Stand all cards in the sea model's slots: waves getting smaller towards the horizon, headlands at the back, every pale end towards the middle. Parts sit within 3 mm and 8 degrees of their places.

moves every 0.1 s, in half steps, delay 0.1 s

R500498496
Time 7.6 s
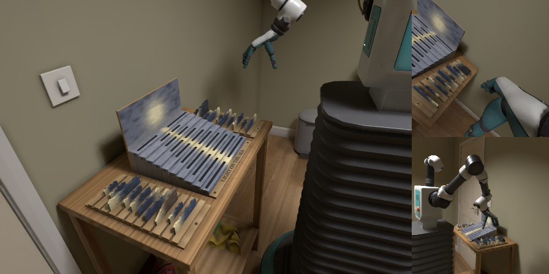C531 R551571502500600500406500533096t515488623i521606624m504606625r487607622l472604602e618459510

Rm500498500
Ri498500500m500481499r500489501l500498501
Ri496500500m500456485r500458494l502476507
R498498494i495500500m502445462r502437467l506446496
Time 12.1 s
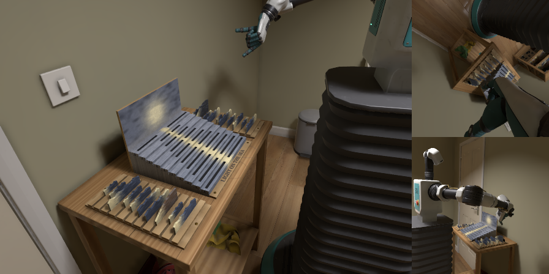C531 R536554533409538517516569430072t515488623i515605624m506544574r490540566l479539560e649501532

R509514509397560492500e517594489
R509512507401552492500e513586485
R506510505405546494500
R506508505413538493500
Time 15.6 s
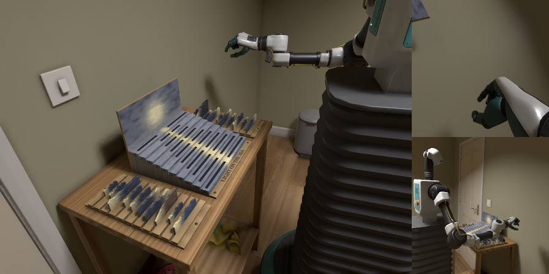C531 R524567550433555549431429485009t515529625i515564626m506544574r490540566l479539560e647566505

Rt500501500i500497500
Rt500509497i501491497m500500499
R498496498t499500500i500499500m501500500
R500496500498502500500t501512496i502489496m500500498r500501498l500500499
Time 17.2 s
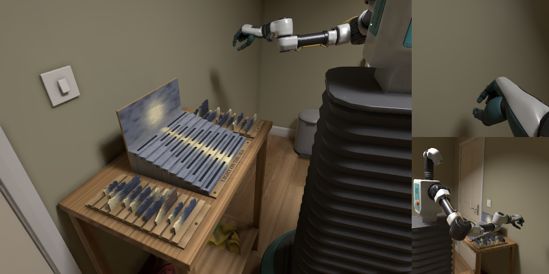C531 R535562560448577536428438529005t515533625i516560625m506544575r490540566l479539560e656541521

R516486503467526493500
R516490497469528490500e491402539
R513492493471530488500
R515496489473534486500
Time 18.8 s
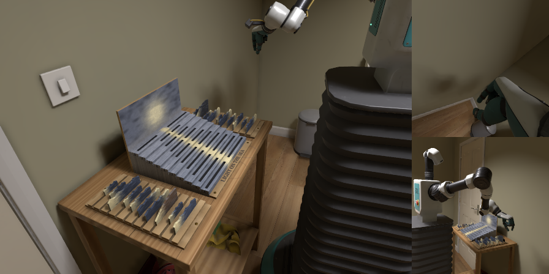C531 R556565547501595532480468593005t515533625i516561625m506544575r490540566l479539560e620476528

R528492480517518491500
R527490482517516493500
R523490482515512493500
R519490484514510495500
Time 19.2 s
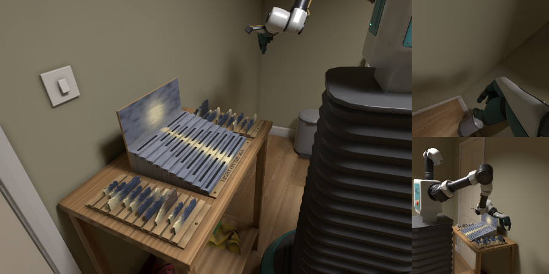C531 R562564544510590542488459590005t515533625i516561625m506544575r490540566l479539560e610471524

R515490487512508495500
R511492489510506497500
R507492493508504497500
hold
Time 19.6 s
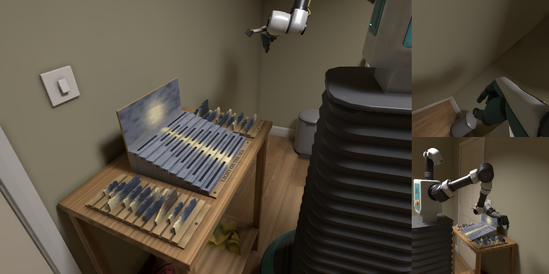C531 R564563543514587548491453588005t515533625i516561625m506544575r490540566l479539560e604469521

hold
R500498496
hold
hold
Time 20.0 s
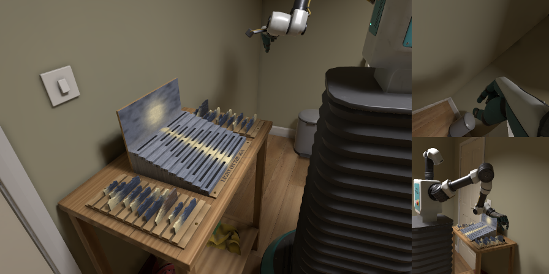C531 R565563543514586548491453588005t515533625i516561625m506544575r490540566l479539560e603469521

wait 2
R500496498
R500496500498500502500
R498498502496500504500
R498498504494498504500
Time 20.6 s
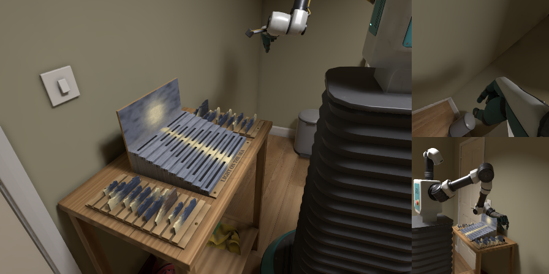C531 R565563543514587548491453588005t515533625i516561625m506544575r490540566l479539560e605469522

R498498504495498506500
R498498506493498509500
R499498508493498509500
R497498508493498511500
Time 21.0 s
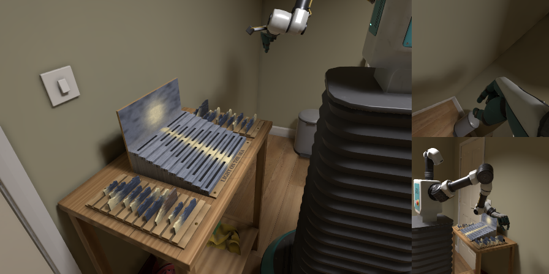C531 R564563545509590544492457590005t515533625i516561625m506544575r490540566l479539560e613473526

R497500510491498511500
R495500510491496513500
R495500510491496515500
R497498510491496517500
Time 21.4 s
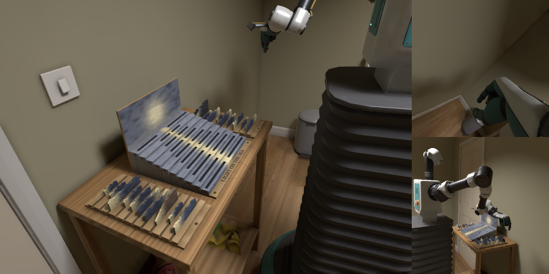C531 R563564547501592538494462592005t515533625i516561625m506544575r490540566l479539560e624479530

R497498512491496517500
R495498512493496519500
R495498510493494519500
R495498510494494521500
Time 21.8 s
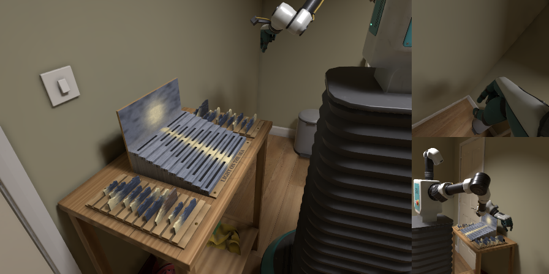C531 R562564550489594533495466594005t515533625i516561625m506544575r490540566l479539560e638491533

R495500508496496520500
R495500508498496520500
R495500506498496520500
R495500506498496520500
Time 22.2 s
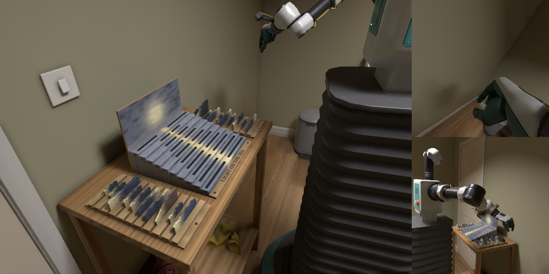C531 R561564552476593529497469595005t515533625i516561625m506544575r490540566l479539560e650508532

R492502503500496520500
R492502501502498520500
R492504499502498520500e531610461
R492504497501498518500e523620456
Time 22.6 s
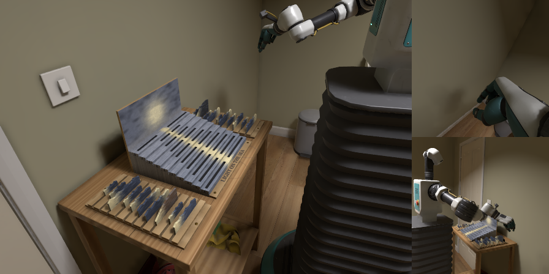C531 R559565553463589528499469595005t515533625i516561625m506544575r490540566l479539560e658526527

R490506495503500516500e518616446
R489506493503500516500e504598452
R487506491503502516500e498592450
R487504487503502514500e492582448
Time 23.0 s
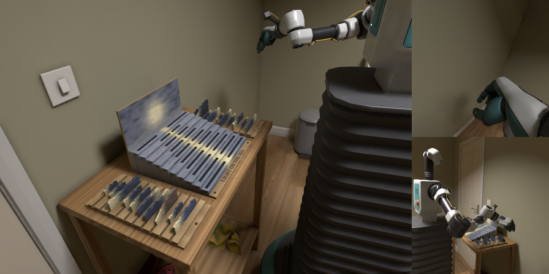C531 R558566552454584529502468595005t515533625i516561625m506544575r490540566l479539560e659547517

R487506485503502512500
R487506485505502510500
R485506485505502510500
R485504483503502508500
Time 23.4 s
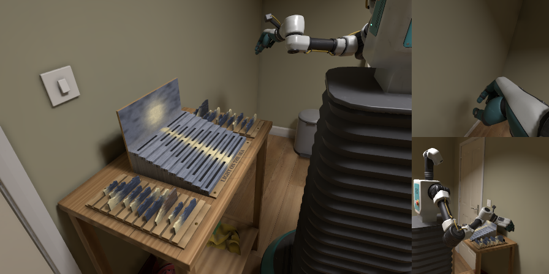C531 R556567550448579532506466594005t515533625i516561625m506544575r490540566l479539560e655563505

R487502483503502508500
R487502483502502506500
R489502485502502506500
R489500485
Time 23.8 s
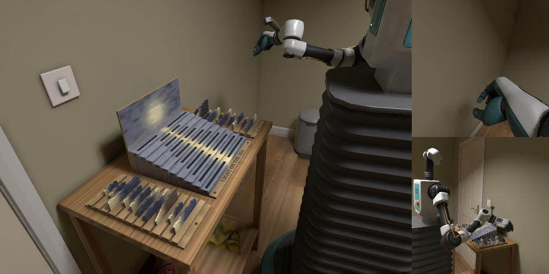C531 R553568547444576534509465593005t515533625i516561625m506544575r490540566l479539560e651572496

R491502487500500504500
R491500489500500504500
R491500491
R493498493
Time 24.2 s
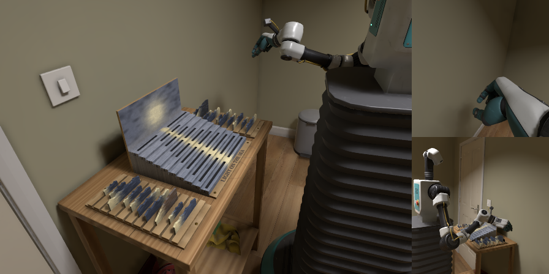C531 R552568545442574534510465593005t515533625i516561625m506544575r490540566l479539560e648576492

R496498494
hold
hold
hold
B499500502
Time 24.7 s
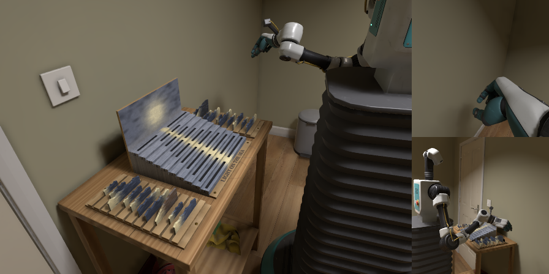C531 R551568545442574534510465593005t515533625i516561625m506544575r490540566l479539560e648576491

B497500509
B495501520
B492501531
B489501541
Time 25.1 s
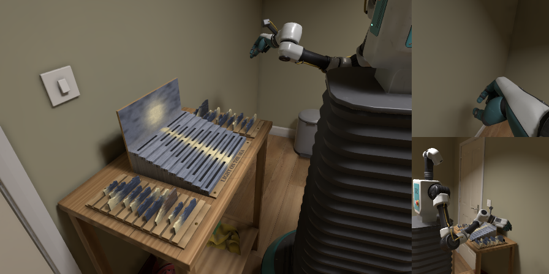C531 R547568542441574532506465593005t515533625i516561625m506544575r490540566l479539560e645576492

B485501550
B483502558
B481502566
B480501572
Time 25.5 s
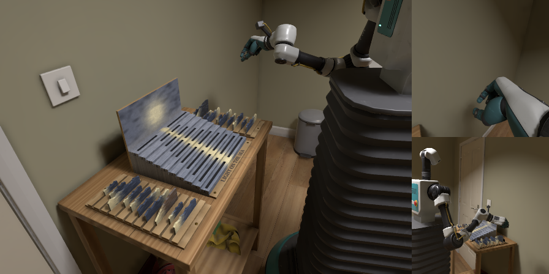C531 R533568527437574523492465593005t515533625i516561625m506544575r490540566l479539560e637576492

B479501577
B477501582
B477501583
B476501584
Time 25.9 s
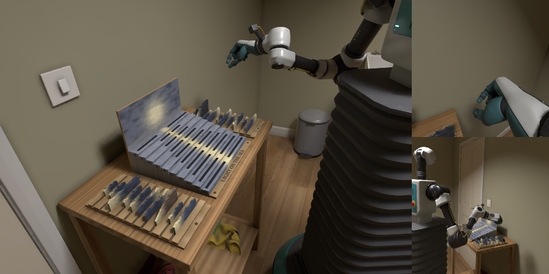C531 R517569502434574508471465589005t515533625i516561625m506544575r490540566l479539560e626576492

B477501582
B477502582
B478501578
B480501573
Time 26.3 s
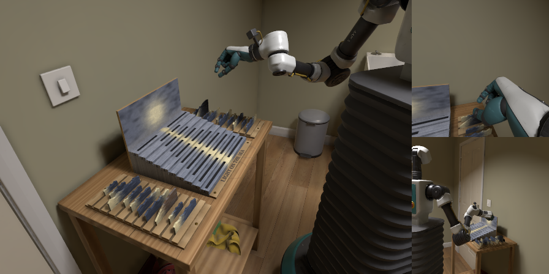C531 R507568473433574492451465580005t515533625i516561625m506544575r490540566l479539560e615576488

B482501566
B484502560
B485501552
B488501542
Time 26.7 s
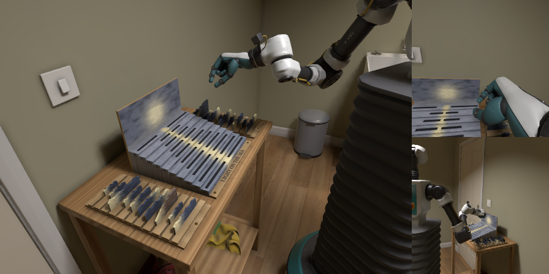C531 R504568448436574480437465569005t515533625i516561625m506544575r490540566l479539560e607576484

B491501531
B494501521
B497500511
hold
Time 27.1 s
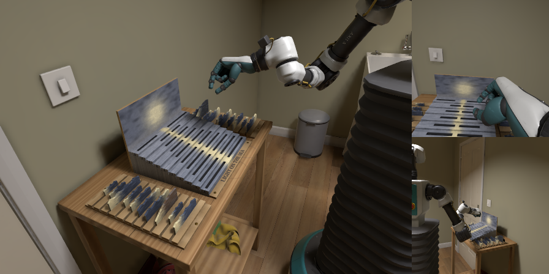C531 R504568437438574475432465564005t515533625i516561625m506544575r490540566l479539560e605576482

hold
hold
hold
hold
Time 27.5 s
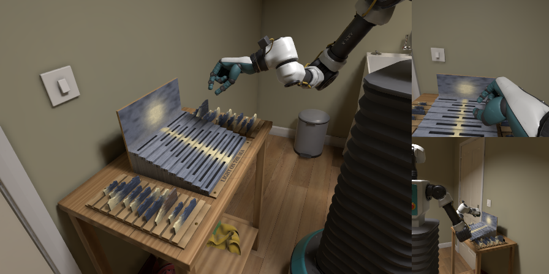C531 R504568437438574474431465564005t515533625i516561625m506544575r490540566l479539560e605576482

R505510514507504493500
R507524532519506486500
R511546557532510473500
R512560575539512465500
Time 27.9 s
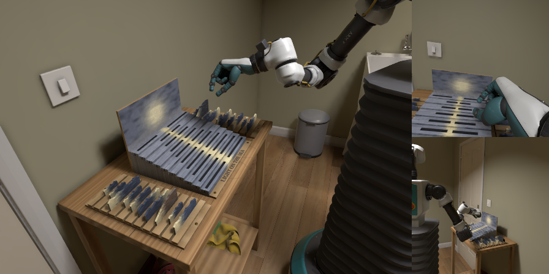C531 R505573443444581485431464562005t515533625i516561625m506544575r490540566l479539560e604574485

R515572589545514458500
R518578595546512454500
R518580597546510450500
R518580595542506448500
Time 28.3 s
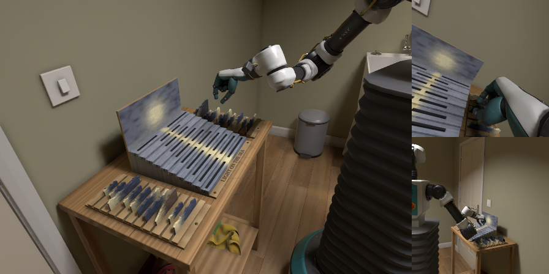C531 R509590463471595516425468557005t515533625i516561625m506544575r490540566l479539560e602569492

R515584589536500445500
R514586577528494446500
R508574550517492459500
R504560524506492473500
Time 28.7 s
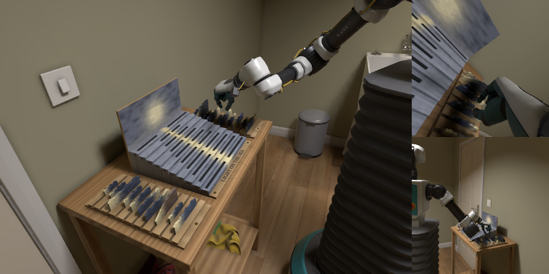C531 R513606480504594534415485551005t515533625i516561625m506544575r490540566l479539560e600566494

R502544504501494488500
R500530498
R500514496
hold
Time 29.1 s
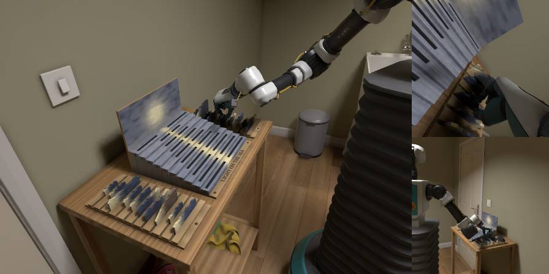C531 R513613480508593535413490548005t515533625i516561625m506544575r490540566l479539560e601569491

hold
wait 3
R498496498
hold
hold
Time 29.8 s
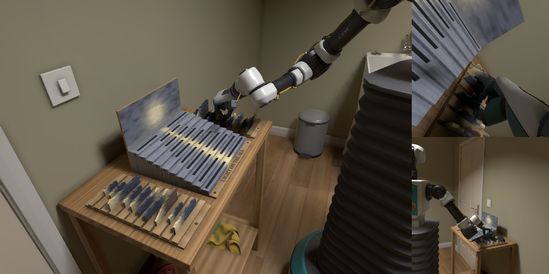C531 R513613480508593535413489548005t515533625i516561625m506544575r490540566l479539560e601569491

hold
Rt500506500i501496500
hold
Rt500506500i501496500
Rt500505500i500496500
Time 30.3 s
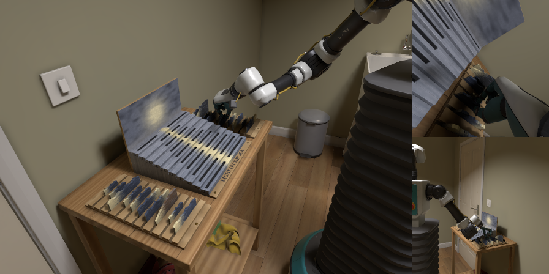C531 R513613480508593535413489548000t515538625i516557625m506544575r490540566l479539560e601569491

Rt500505500i500496500
R502498498t500502499i500498499
Rt501506497i501494497m500500498r500500498l500500498
Rt501507497i501493497m500500497r500500497l501500497
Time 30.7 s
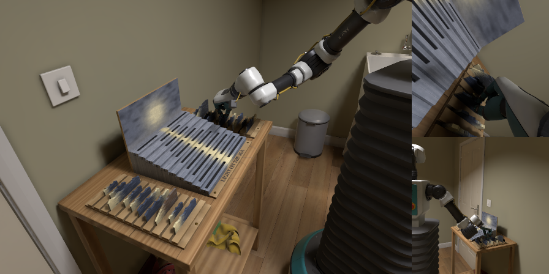C531 R513613480508593535413489548000t515539625i516556625m506544574r490540566l478539560e601569491

R500494498t501508497i501493498m500500497
R500482498m500500497r500500497l501501497
R500464496500504502500m500500497r500500497
R499448484501518510500m500500497r500500497l500500498
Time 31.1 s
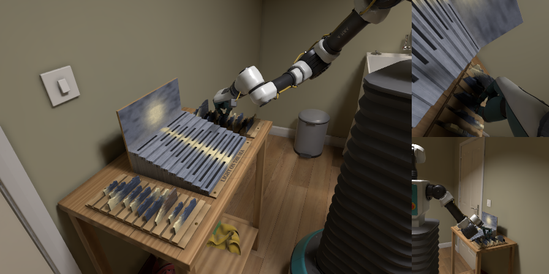C531 R513611480507593535414489549000t515540624i516556625m506544570r490540562l479540556e600568493

R497440468500532520500t500507498m500500497r500500497l500500498
R493442440496538524500
R489450417494534525500m500500497r500501498l500501498
R483464391491522517500
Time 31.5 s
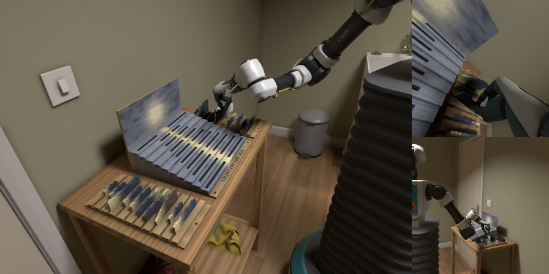C531 R511600471501595531429479567000t515540624i516555625m506544567r490540559l479540554e597576478

R480478375491512507500
R479490369490502499500m500500498r499501499l500501499
R479498365494498495500
R479502361495492492500
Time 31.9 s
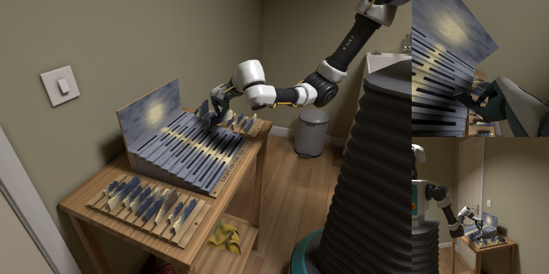C531 R507598445501597525432482571000t515540624i516555625m506544565r490541558l478541552e592581447

R481504359499488490500
R481504359501482488500
R483506359503480488500
R483506359507478487500
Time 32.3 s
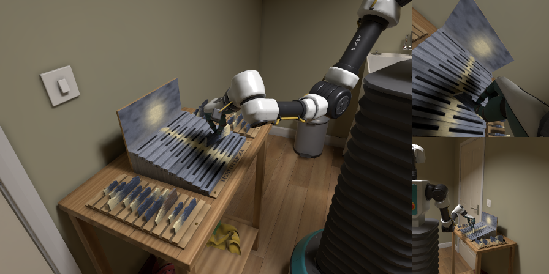C531 R503599418506596527424487564000t515540624i516555625m506544564r490541558l478541552e589577422

R485508361511476487500
R489506387515476487500
R495510416515480489500
R499518458511488493500
